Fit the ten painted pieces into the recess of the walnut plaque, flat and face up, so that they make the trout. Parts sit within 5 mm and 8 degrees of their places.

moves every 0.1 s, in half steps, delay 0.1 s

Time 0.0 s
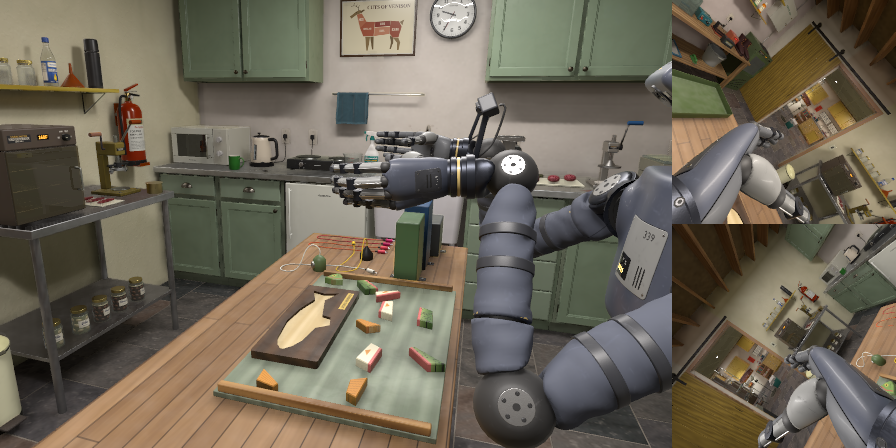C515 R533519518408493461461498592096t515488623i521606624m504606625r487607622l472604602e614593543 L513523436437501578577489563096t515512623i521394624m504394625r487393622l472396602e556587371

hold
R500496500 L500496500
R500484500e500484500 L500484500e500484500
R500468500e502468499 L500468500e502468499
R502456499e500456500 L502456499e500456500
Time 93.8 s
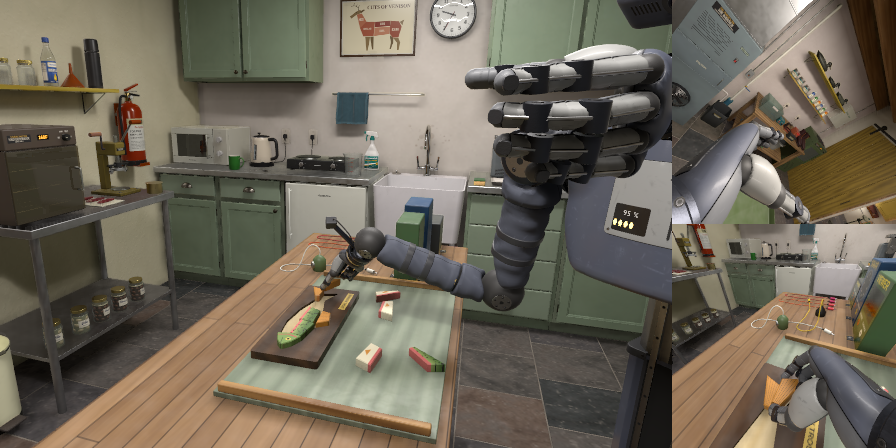C515 R496616536443581513520499598024t515520624i515573626m506545563r490542556l478542551e594598487 L528496330401501512512489599096t515512623i521394624m504394625r487393622l472396602e604560313

R499502498502500499500
R500500500
hold
hold
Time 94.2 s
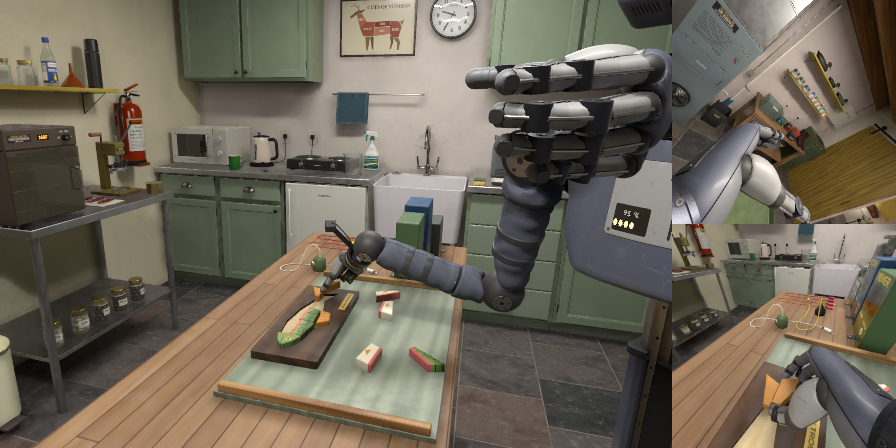C515 R495616536443581513520498598024t515520624i515573626m506545563r490542556l478542551e594598487 L528496330401501512512489599096t515512623i521394624m504394625r487393622l472396602e604560313

R500502500500498500500
R500504500502496499500
R500510500
R498514501
R496514501
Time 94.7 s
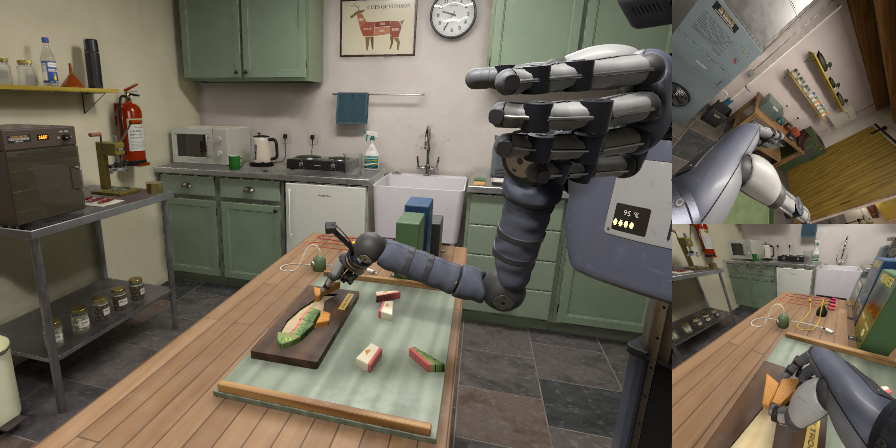C515 R495618536444582513519498598024t515520624i515573626m506545563r490542556l478542551e595598487 L528496330401501512512489599096t515512623i521394624m504394625r487393622l472396602e604560313

R493512500
R496512501
R498512501
R503512500
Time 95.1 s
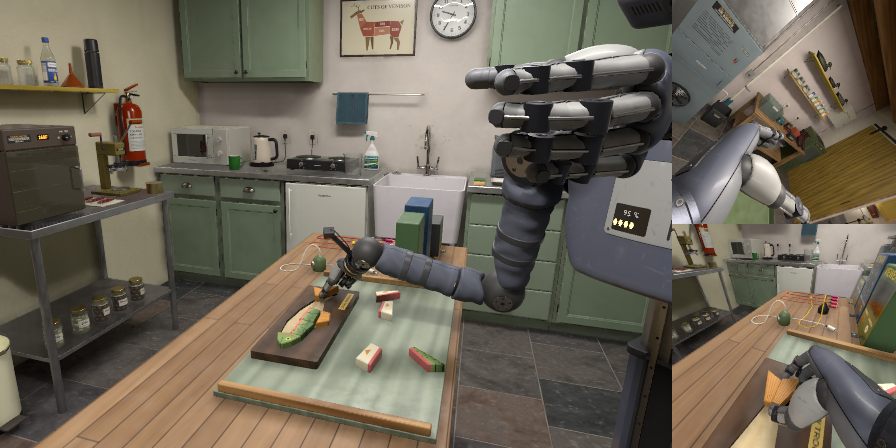C515 R494621536444582513519498598024t515520624i515573626m506545563r490542556l478542551e594599486 L528496330401501512512489599096t515512623i521394624m504394625r487393622l472396602e604560313

R506508501
R505504504
R502502503
R501502502
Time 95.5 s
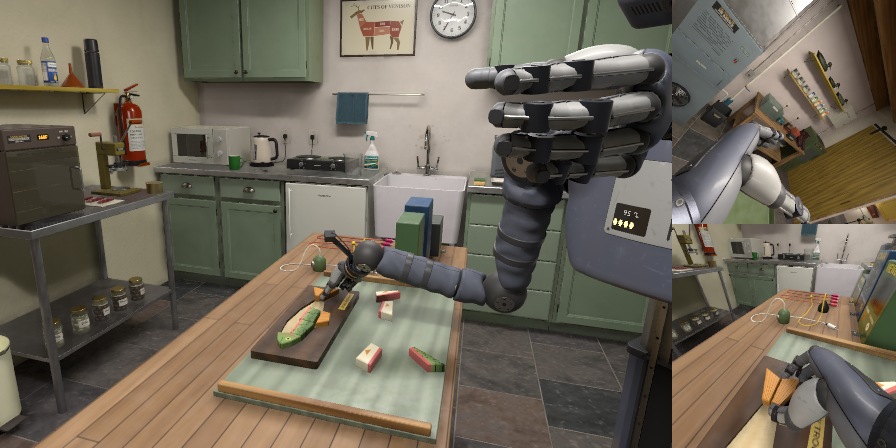C515 R495622536444582513518498598024t515520625i515573626m506545563r490542556l478542551e595599486 L528496330401501512512489599096t515512623i521394624m504394625r487393622l472396602e604560313

hold
hold
Rt501509498i501491498r500501500
R502498499t500503500i500497500
Rt500499500i500501500r500499500
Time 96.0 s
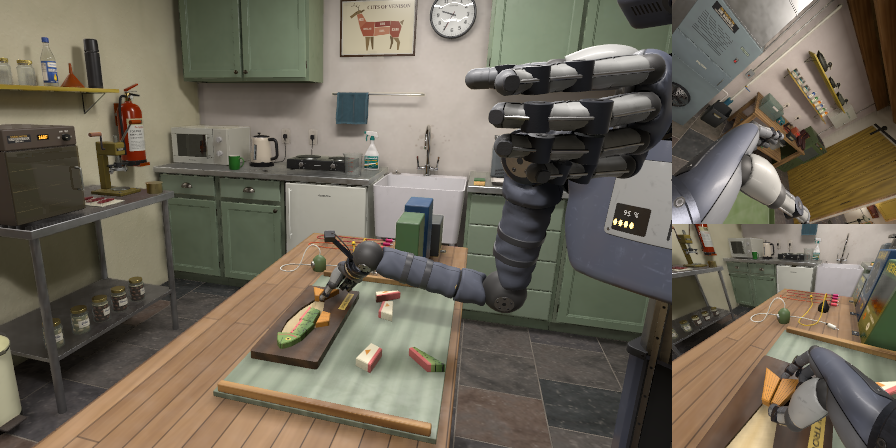C515 R495622537444582513519498598025t515519624i515573626m506545563r490543556l478542551e595599486 L528496330401501512512489599096t515512623i521394624m504394625r487393622l472396602e604560313

R500498500t500498500i500502500r500499500
R500496500t500497500i500503500
R500494500t500496500i500504500
R500490500t500497500i500504500m500499505r500500503l500499504e502496509
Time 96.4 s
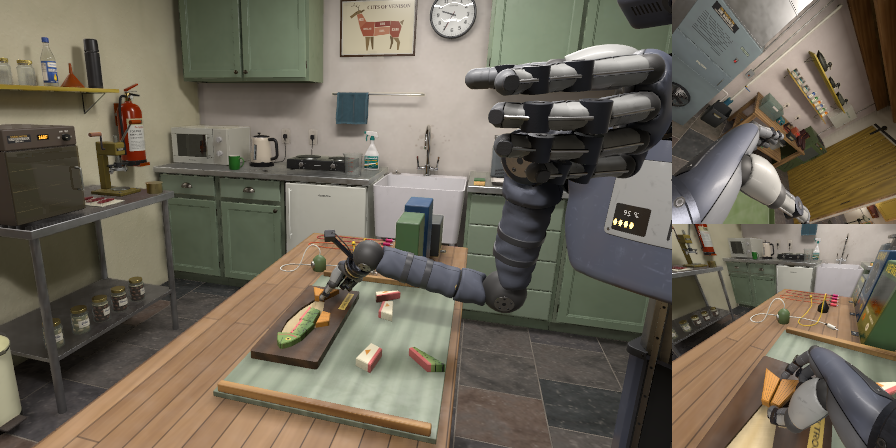C515 R495621537444582513519498598031t515515625i515577626m506545563r490542556l478542551e595599486 L528496330401501512512489599096t515512623i521394624m504394625r487393622l472396602e604560313

R500484500t500499500m500498507r500499504l500499503
R500476500m500498507r500499507l501498506
R503472500m500500506l501499503
R520470503499494496500m500500505r500500504l500500503
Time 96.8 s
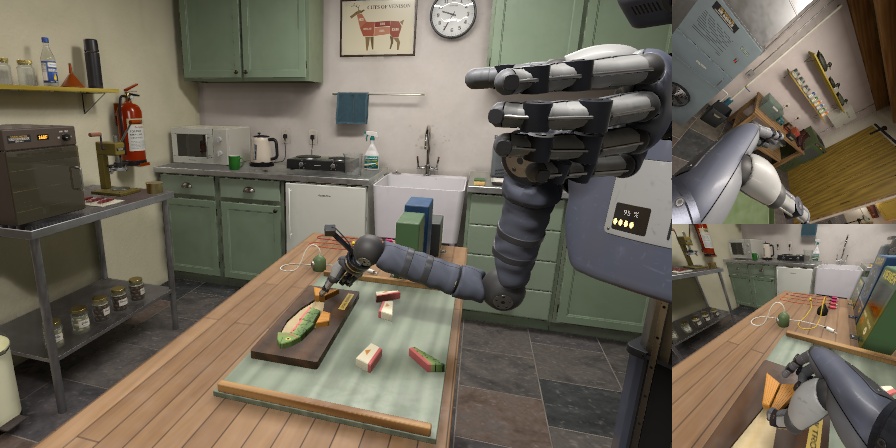C515 R495617537444582513519498598031t515514625i515579626m506543571r490540563l478539557e594598488 L528496330401501512512489599096t515512623i521394624m504394625r487393622l472396602e604560313

R540472508498488494500r500500502l500500502
R565480514500480493500r500500502e574482533
R582490517500474490500e599470536
R592496517499470488500l501500501e608460532
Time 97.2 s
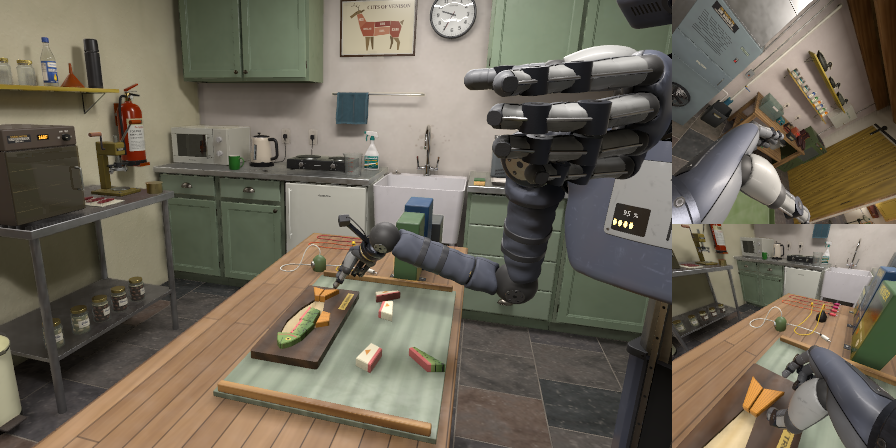C515 R511613539448586503502497600031t515514625i515579626m506543574r490540565l478539559e609594494 L528496330401501512512489599096t515512623i521394624m504394625r487393622l472396602e604560313

R593498518499470488500e610450528
R592500517501470487500e608442525
R589502516502472489500e600434521
R576508516502476489500e584440513
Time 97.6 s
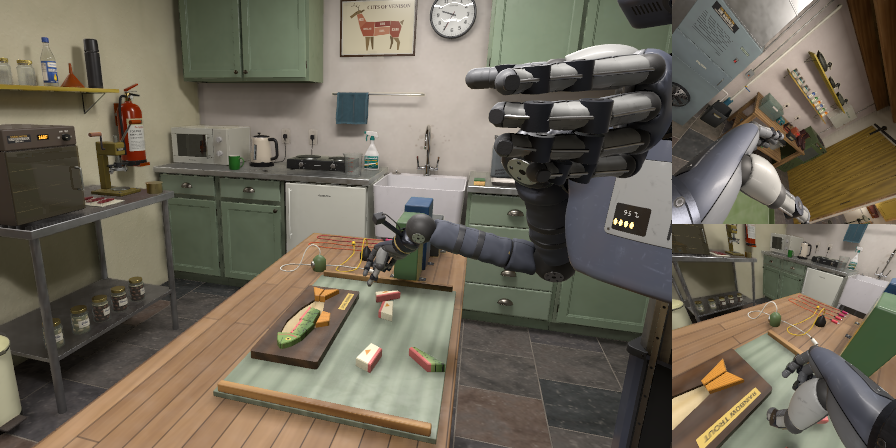C515 R531613543457590494480497598031t515514625i515579626m506543574r490541566l479539559e632582500 L528496330401501512512489599096t515512623i521394624m504394625r487393622l472396602e604560313

R558516512501480492500e561452505
R532522506
R511524502
R500518500500498500500
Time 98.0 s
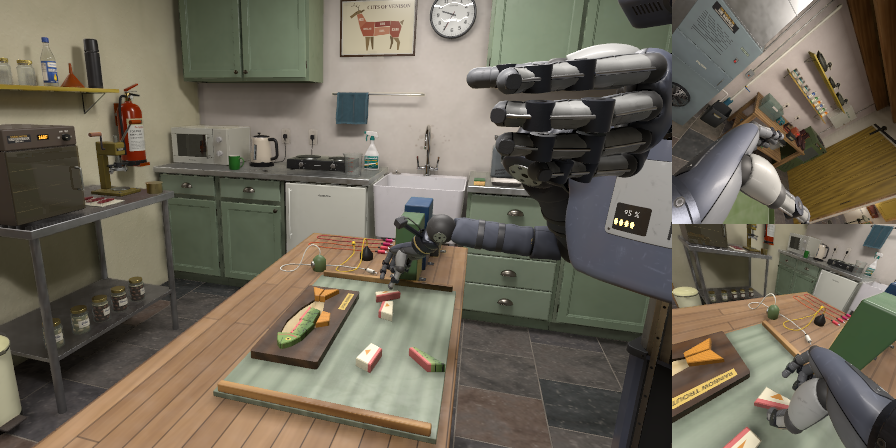C515 R537618544460591491473497596031t515514625i515579626m506543574r490541566l479539559e640576500 L528496330401501512512489599096t515512623i521394624m504394625r487393622l472396602e604560313

hold
R500502500
hold
hold
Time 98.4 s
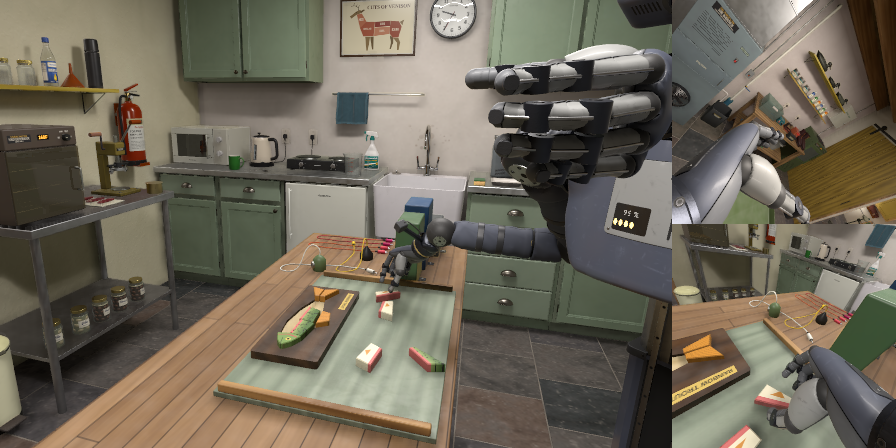C515 R537618544460591491472497596031t515514625i515579626m506543574r490541566l479539559e640576500 L528496330401501512512489599096t515512623i521394624m504394625r487393622l472396602e604560313

R500500500
R500502500t500504500i500495500
R502506499t500505500i500494500
R502512499t500505500
R500514500i500496499
R500514500t500508499i500492499m500500498r500500498l500500499
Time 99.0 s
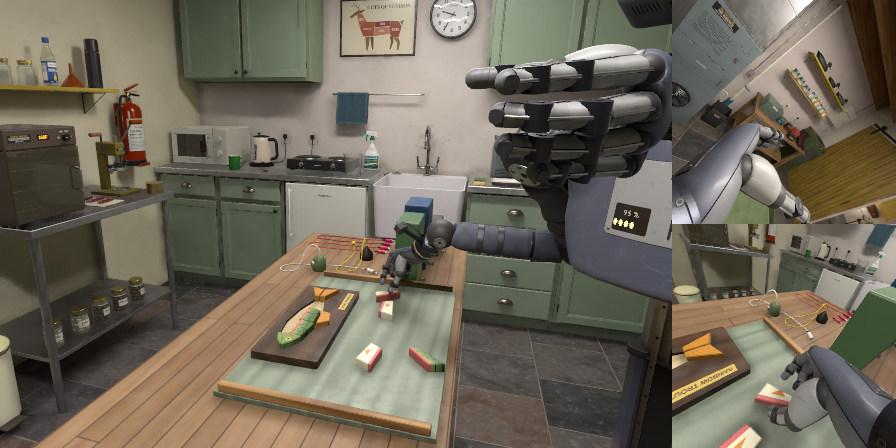C515 R537620544460591491472497596024t515519625i515573626m506543574r490541566l479539559e640577499 L528496330401501512512489599096t515512623i521394624m504394625r487393622l472396602e604560313

R500518500t500501500i499500500m500501500r500500501l500500501
R500524500i500502500m500500501r500500501
R500518500
R502510499t500499500
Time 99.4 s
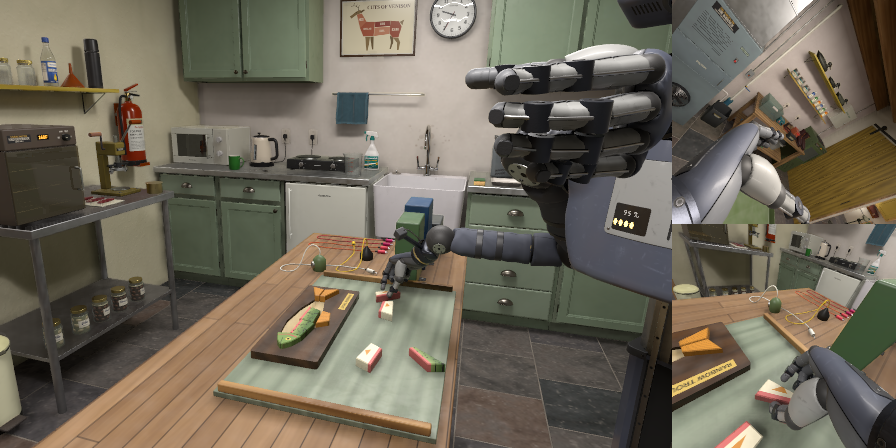C515 R537625544460591491472497596022t515521625i515572625m506543574r490541566l479539560e639578497 L528496330401501512512489599096t515512623i521394624m504394625r487393622l472396602e604560313

R502504499
R500502500
hold
hold
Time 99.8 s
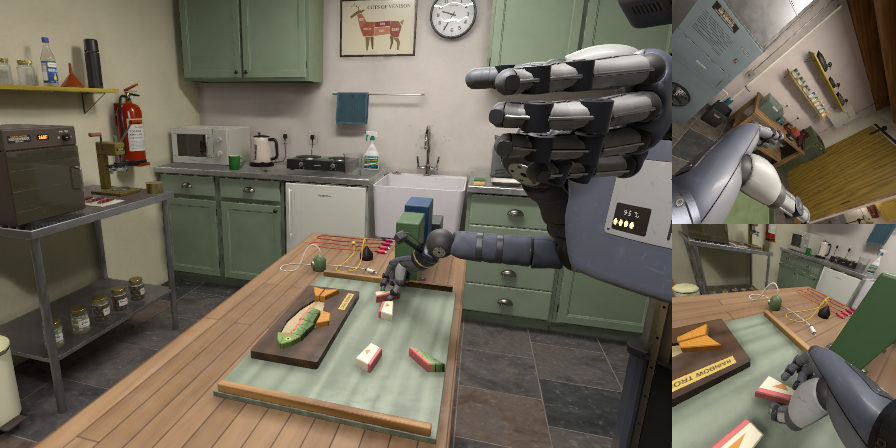C515 R537625544460591491472497596022t515521625i515573625m506543574r490541566l479539560e639578497 L528496330401501512512489599096t515512623i521394624m504394625r487393622l472396602e604560313

Rt500505500i500497500
Rt500506500i500496500
hold
Rt500505500i500496500
Rt500505500i500496500
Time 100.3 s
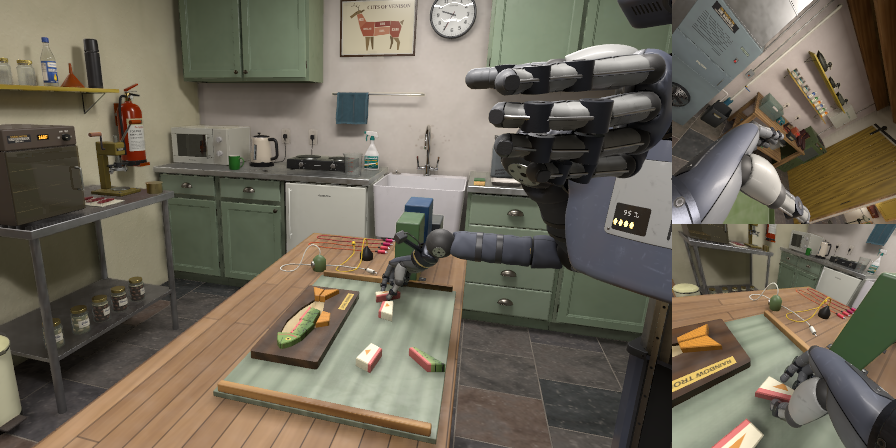C515 R537625544460591491472497596014t515527625i515569625m506543574r490541566l479539560e639578497 L528496330401501512512489599096t515512623i521394624m504394625r487393622l472396602e604560313

Ri500496500
Rt500504500i500496500
Rt500502499i500499499
Rt500506498i500495498m500500498r500500498l500500498
Rt501510497i501491498m500500497r500500497l501500497
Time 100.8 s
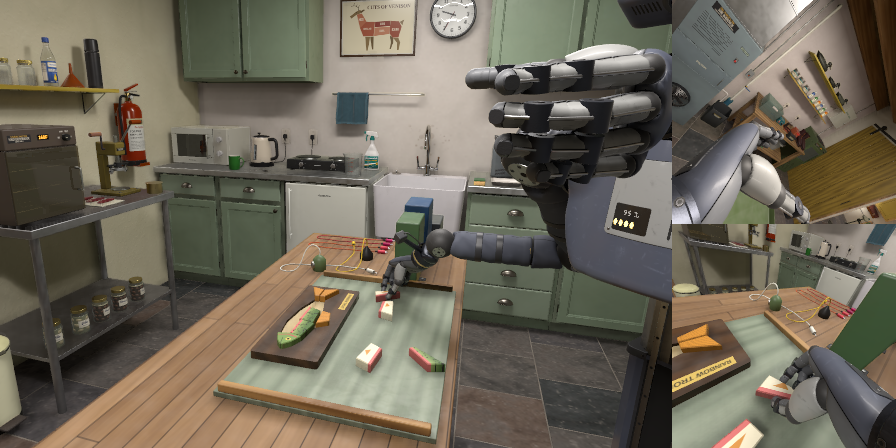C515 R537625544460591491472497596009t515530624i515566625m506543574r490541566l478539560e639578497 L528496330401501512512489599096t515512623i521394624m504394625r487393622l472396602e604560313

R500498500i501491498m500500497
R500492500i501491498m500500497r500500497l501501497
R500484500i501490497m500500497r500500497
R500476500t500510497m500500497l500500498
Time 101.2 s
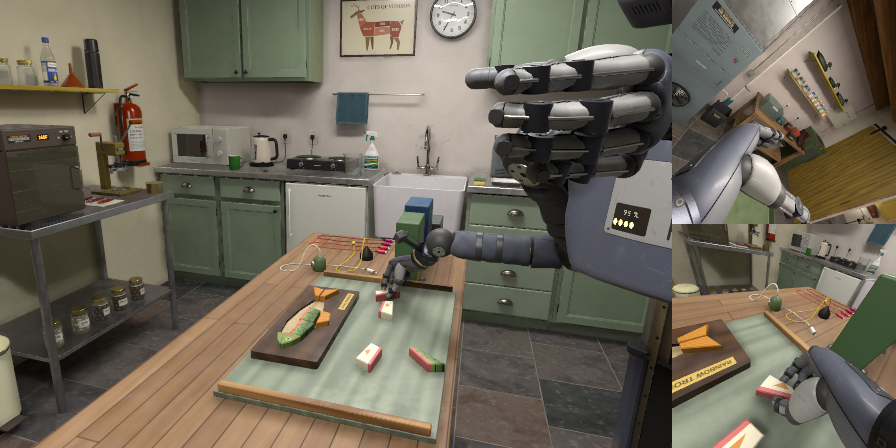C515 R537624544460591491472497596008t515531624i515565625m507543570r490541562l479540556e640578497 L528496330401501512512489599096t515512623i521394624m504394625r487393622l472396602e604560313

R499468498500498500500m500500497r500500497l500500498
R486458495500494500500t501511497m500500497l500500498
R471454491500488500500m500500497r500501497l500501498e492478543
R448462484500476500500m500500497r500501497l500501498
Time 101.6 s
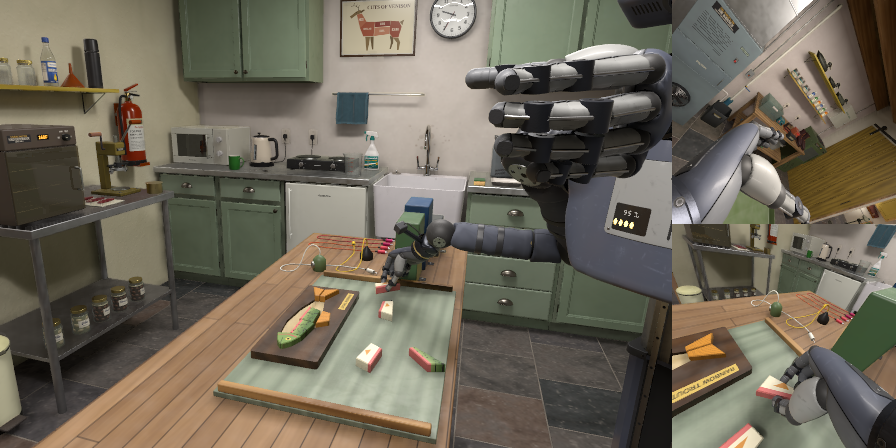C515 R535616543460591490469497595008t515531624i515565625m507543567r490540559l479540554e639575503 L528496330401501512512489599096t515512623i521394624m504394625r487393622l472396602e604560313

R431474477500468500500
R423484473500464500500m500501498r500501498l500501498
R421492471500464500500e442504540
R421496471500464500500e438506533
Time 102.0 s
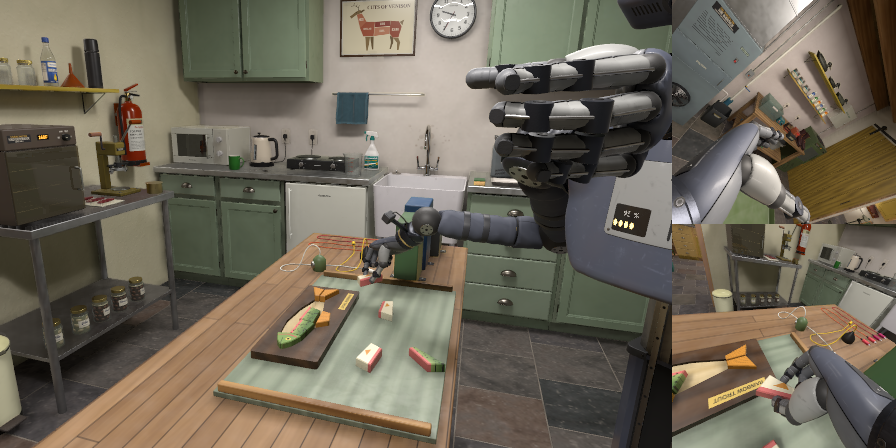C515 R520611538464591481447497585008t515531624i515565625m507544564r490542557l478542551e629572514 L528496330401501512512489599096t515512623i521394624m504394625r487393622l472396602e604560313

R420498472500464500500
R421500474500464500500
R423500473498464501500
R423498473498464501500
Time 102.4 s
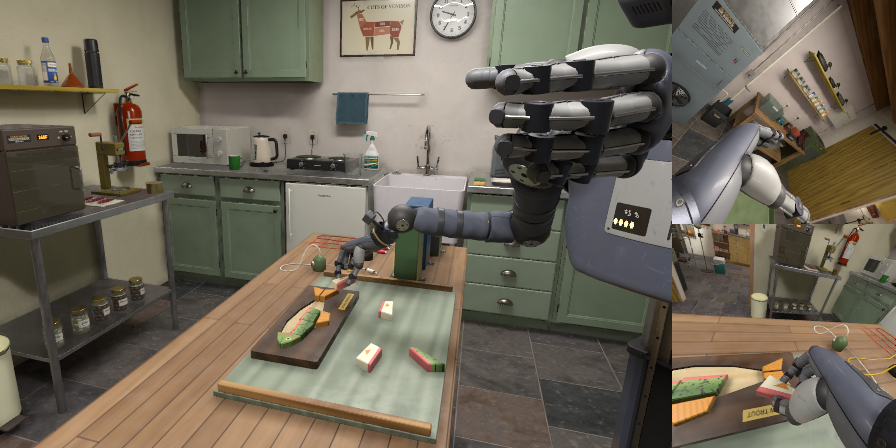C515 R501611530472591470424498565009t515531624i515565625m507544563r490542556l478542551e614569524 L528496330401501512512489599096t515512623i521394624m504394625r487393622l472396602e604560313

R423500473500466500500
R428504473500468500500
R439508478501472502500
R463516487501482502500
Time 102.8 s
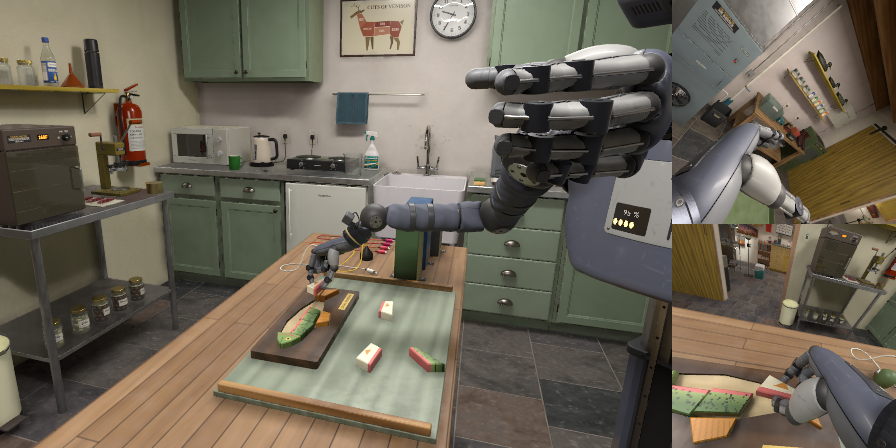C515 R487612524479591465411498546009t515531624i515565625m507544563r490542556l478542551e598564531 L528496330401501512512489599096t515512623i521394624m504394625r487393622l472396602e604560313

R484522495
R496518498
R499508498500500500500
hold
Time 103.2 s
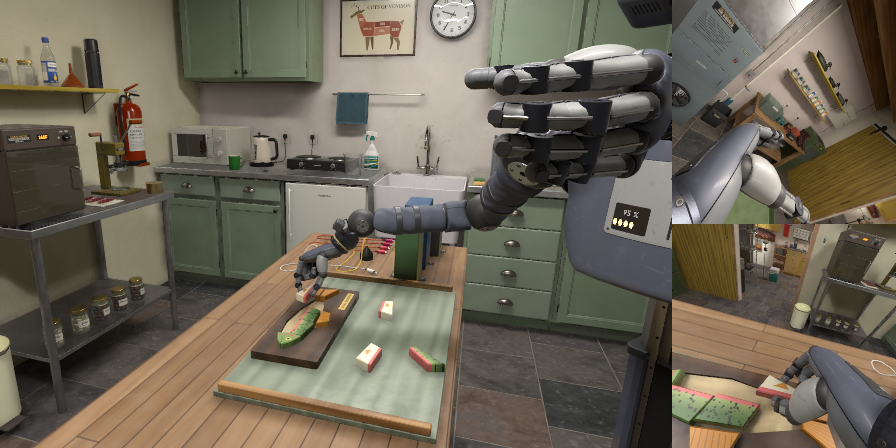C515 R483616523481591464409497541009t515531624i515565625m507544563r490542556l478542551e595565530 L528496330401501512512489599096t515512623i521394624m504394625r487393622l472396602e604560313

hold
R502504499500498500500
R503510498
R503514498501498502500
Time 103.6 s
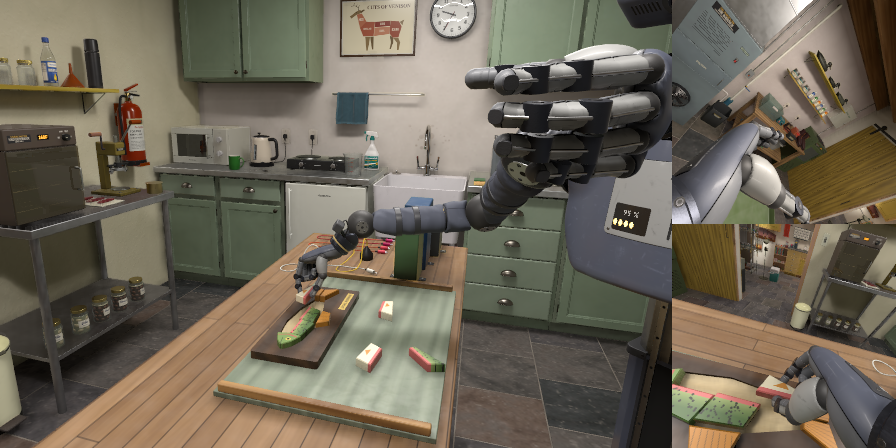C515 R483617523482591463409498540009t515531624i515565625m507544563r490542556l478542551e595565530 L528496330401501512512489599096t515512623i521394624m504394625r487393622l472396602e604560313

R503516498
R509512498500500500500
R514508499
R513504501
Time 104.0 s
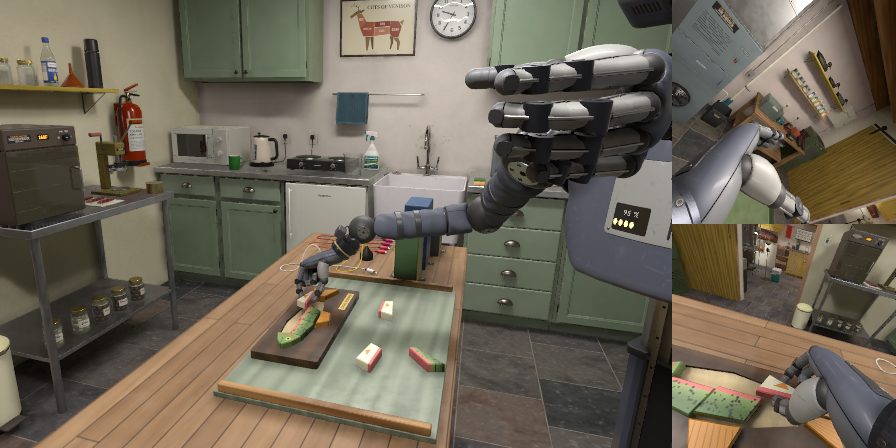C515 R485620522481591464408497540009t515531624i515565625m507544563r490542556l478542551e596566530 L528496330401501512512489599096t515512623i521394624m504394625r487393622l472396602e604560313

R509504498
R504508499e502496503
R500514500
R497512502
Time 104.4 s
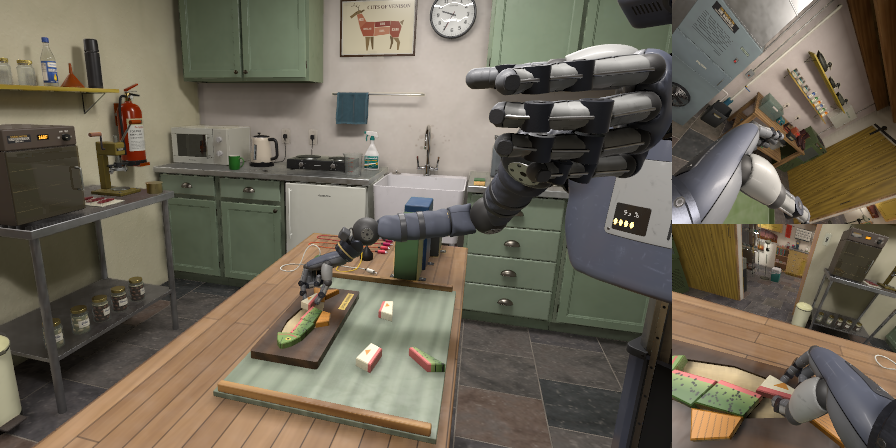C515 R486622522481591464408497540008t515531624i515565625m507544563r490542556l478542551e597566530 L528496330401501512512489599096t515512623i521394624m504394625r487393622l472396602e604560313

R496506505
R498504504
R498504501
R500504500
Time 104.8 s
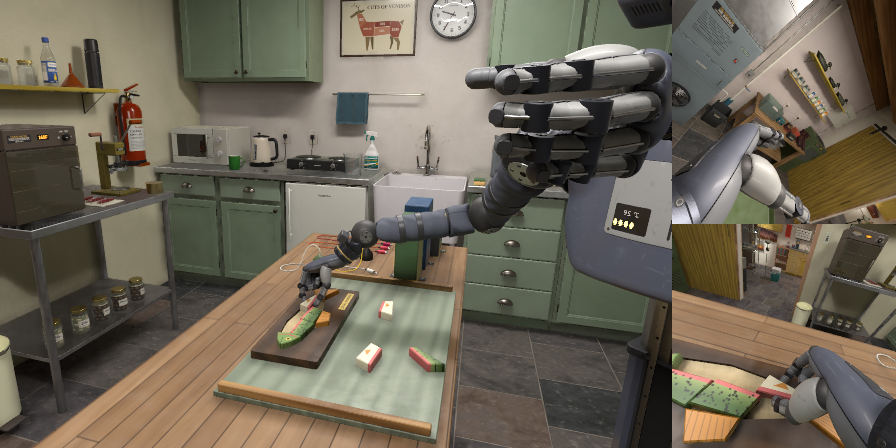C515 R486623523481591464408497540008t515531624i515565625m507544563r490542556l478542551e596566530 L528496330401501512512489599096t515512623i521394624m504394625r487393622l472396602e604560313

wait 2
Rt500505499i501495499
R500502500t500501500i500500501
Rt500499500i500502500
R500502500t500498500i500503500
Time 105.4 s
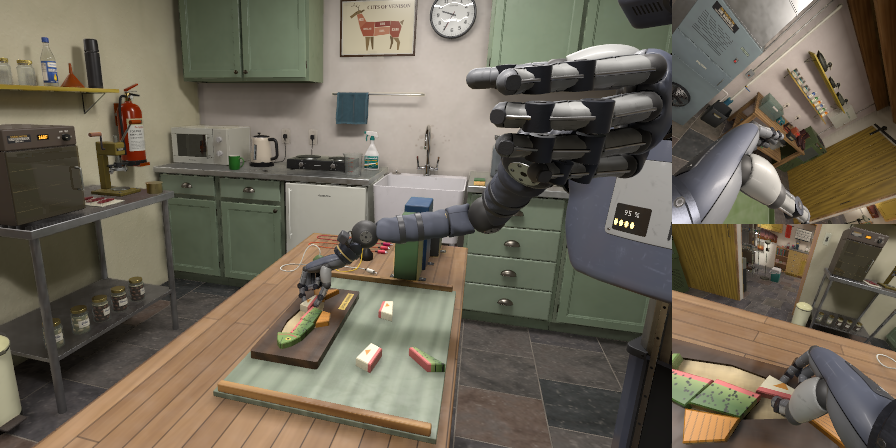C515 R486623523481591464408497540010t515529625i515566625m507544563r490542556l478542551e596566530 L528496330401501512512489599096t515512623i521394624m504394625r487393622l472396602e604560313

R500500500t500498500
R500498500
R500492500
R500486500t500497500m500499503r500499502l500499501
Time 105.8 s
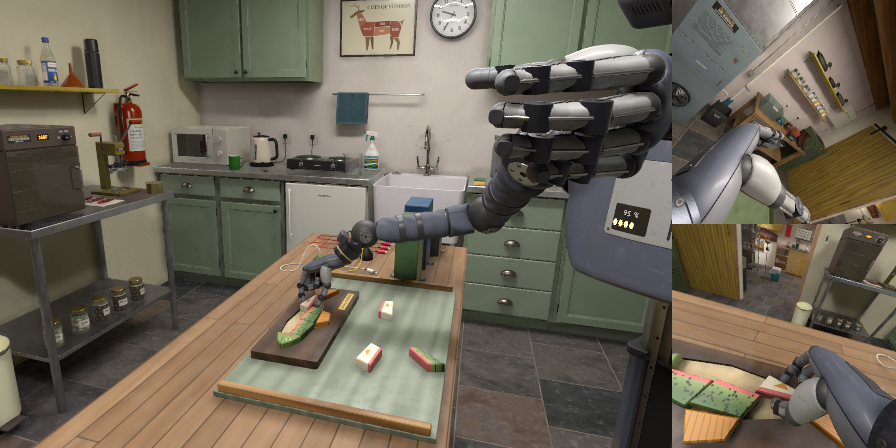C515 R486622523481591464408497540013t515528625i515568625m507544563r490542556l478542551e596565530 L528496330401501512512489599096t515512623i521394624m504394625r487393622l472396602e604560313

R500476500m500500506r500497503l501497503
R500470500m500500506r500499506l500499504
R500476500m500500506l500499503
R502488499m499500505r500500503l500501504
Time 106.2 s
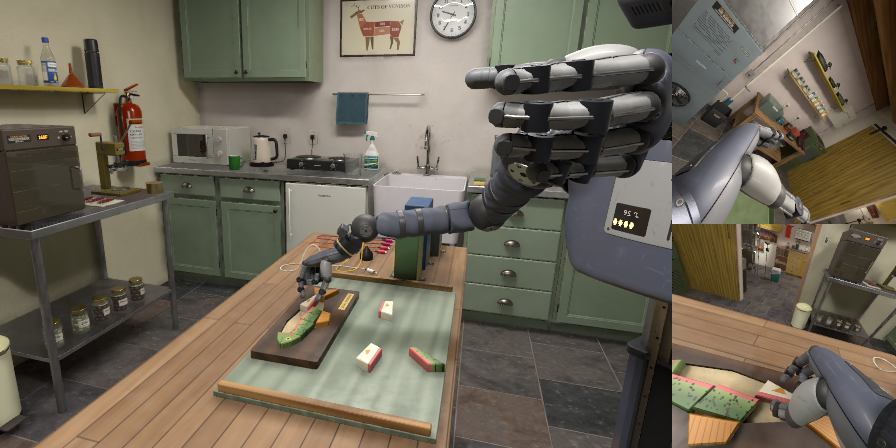C515 R485617523481591464408497540016t515525624i515568625m507544569r490540561l478540554e597564531 L528496330401501512512489599096t515512623i521394624m504394625r487393622l472396602e604560313

Rm500499503r500500502l501499504
R500498500m500500502r500500502l501499504
Rr500500502
Ri500501501r500500502
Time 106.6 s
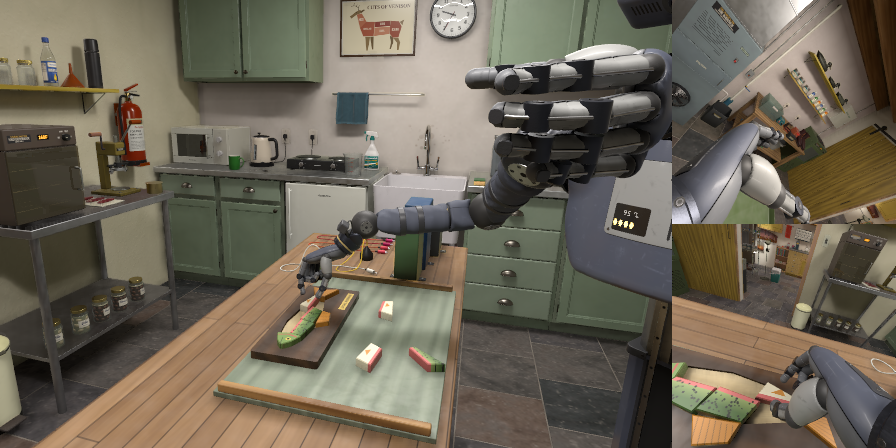C515 R486616523481591464408497540016t515525624i515569625m507543574r490540565l479539559e597564531 L528496330401501512512489599096t515512623i521394624m504394625r487393622l472396602e604560313

hold
Rt500496501i499506502
Rt500485502i499517502
Rt500472501i500528500r500500501
Rt500469498i500529497
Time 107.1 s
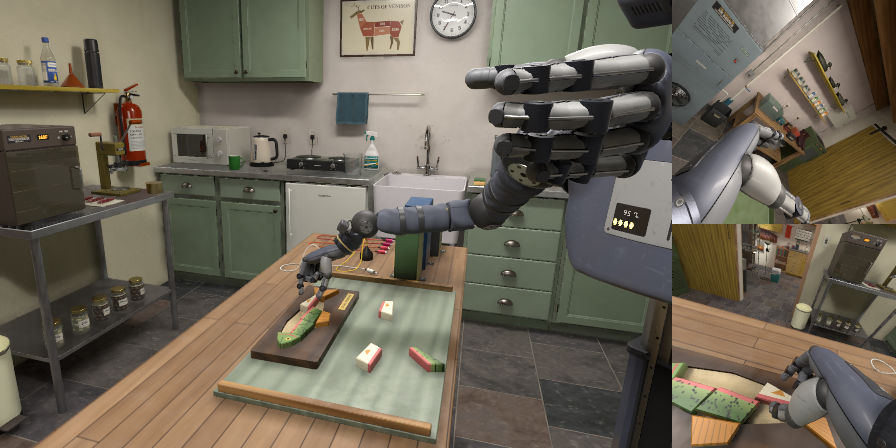C515 R486616523481591464408497540039t515511627i514587628m507544574r490540565l479539559e597564531 L528496330401501512512489599096t515512623i521394624m504394625r487393622l472396602e604560313

Rt500477496i501519496
hold
hold
hold
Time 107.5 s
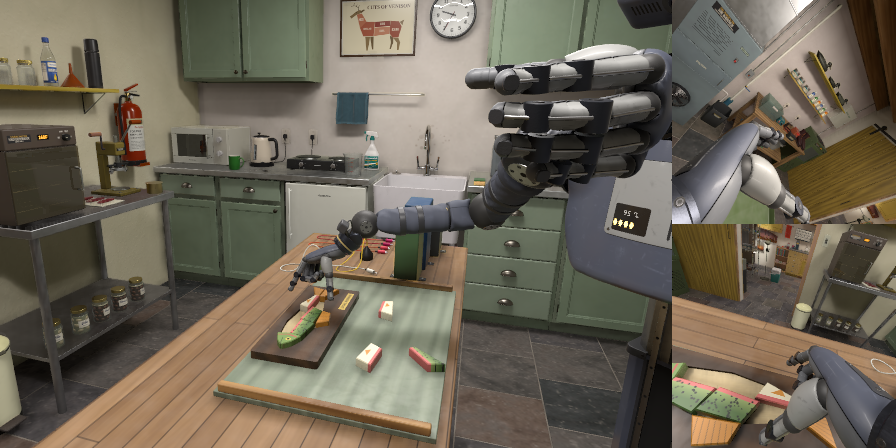C515 R486616523481591464408497540071t515489623i515606624m507544574r490540566l479539559e597564531 L528496330401501512512489599096t515512623i521394624m504394625r487393622l472396602e604560313

R504490495t500509501i500496501
R509480486t501516501i500488502
R522478462500502500500t501516498i500487502
R534482438t500513491i500486495
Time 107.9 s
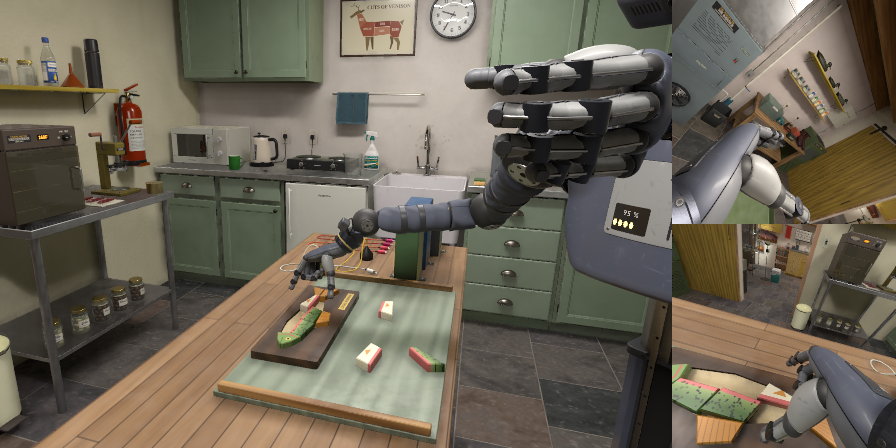C515 R488613519481591464409497540052t515502624i515595626m507544574r490540566l479539559e600564531 L528496330401501512512489599096t515512623i521394624m504394625r487393622l472396602e604560313

R545490420500502500500t501513483i500489490
R550498409502504499500i500488483
R552500405t500505492i501491487
R552500405500502500500t499503497i500497492
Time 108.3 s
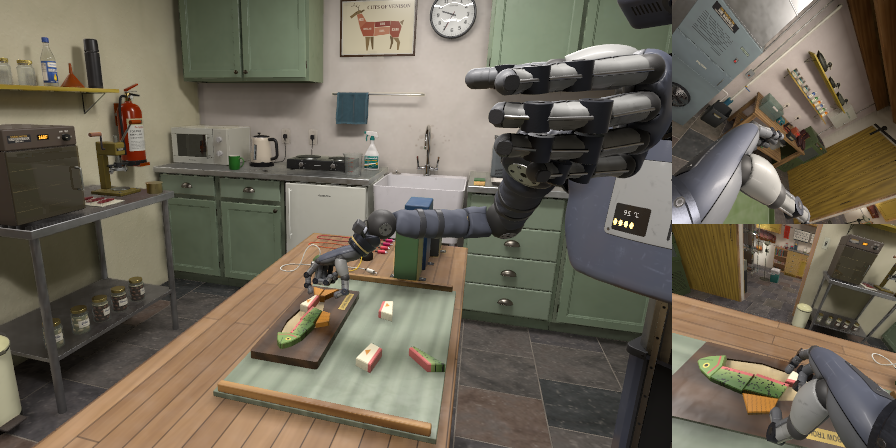C515 R497612503480592465410497543032t517515608i515580612m507544574r490540566l479539559e610571524 L528496330401501512512489599096t515512623i521394624m504394625r487393622l472396602e604560313

R552500405499502498500i500501500e538534457
R552502405499502498500t500505499i500497499m500500499r500500498l500500499e534532455
R547510406500502500500t500500499i500499500m500500501r499500500l500500501e531536447
R544520408502504499500t500499500i500499499l500500501e529540439
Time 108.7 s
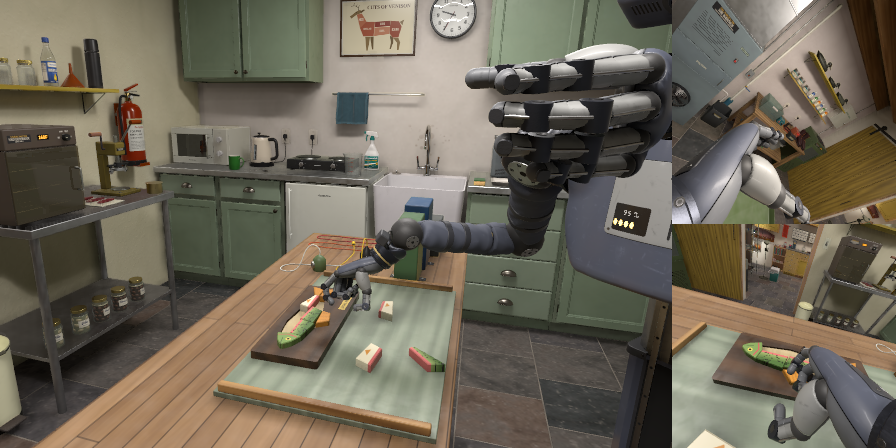C515 R510613480480592466411497545026t516519606i516576608m507544573r490540565l479539559e618580513 L528496330401501512512489599096t515512623i521394624m504394625r487393622l472396602e604560313

R539530419r500500501l500500501
R533538433e524520455
R525536457499500498500e517502485
R519530479e513494498
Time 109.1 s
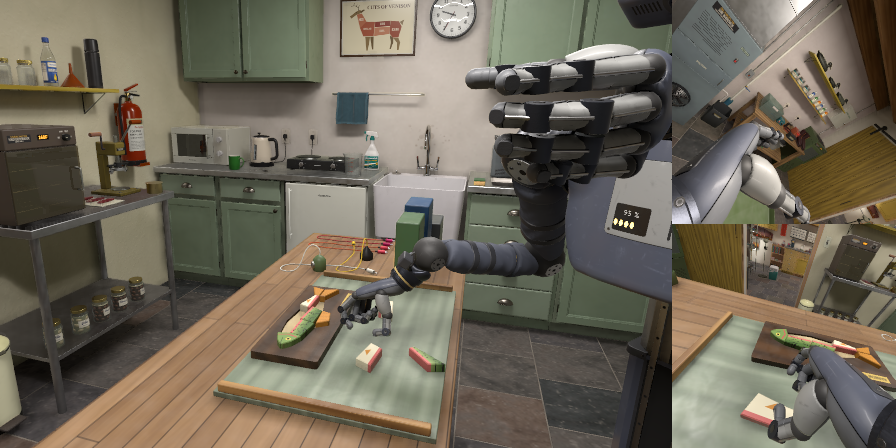C515 R517619466480592467411497546028t516517607i516577608m507544575r490540566l479539560e623584503 L528496330401501512512488599096t515512623i521394624m504394625r487393622l472396602e604560313

R512520493e512496499
R504508499500500500500e506500498
R500502500e501500502
hold
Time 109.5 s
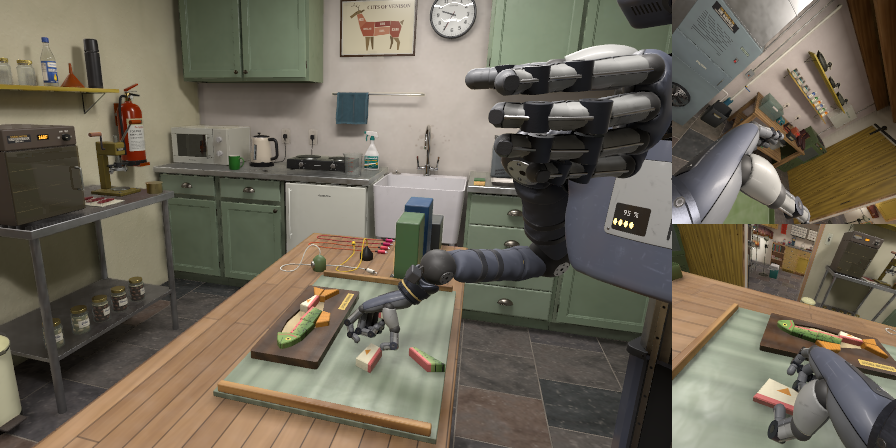C515 R519622464480592466411497546028t516517607i516577608m507544575r490540566l479539560e625584503 L528496330401501512512489599096t515512623i521394624m504394625r487393622l472396602e604560313

hold
hold
R500508500
R499518498500498500500
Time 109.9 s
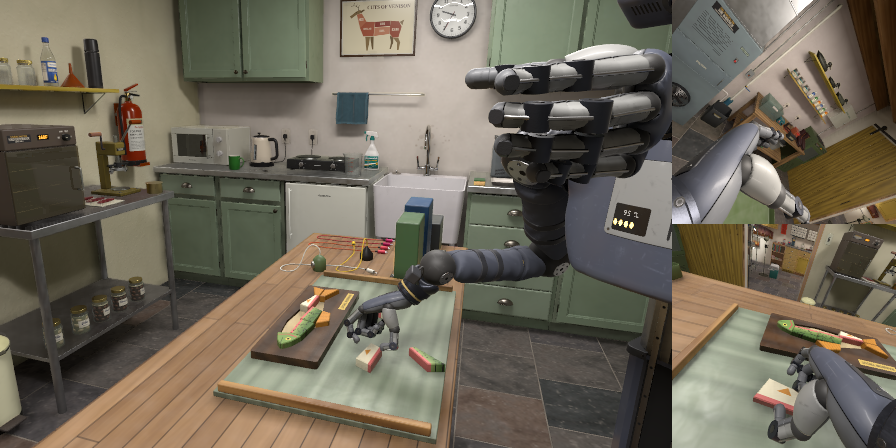C515 R519623464480592466411498546028t516517607i516577608m507544575r490540566l479539560e625584503 L528496330401501512512489599096t515512623i521394624m504394625r487393622l472396602e604560313

R499520498e496498505
R500518500e496496511
R501514502e498496507
R501510502
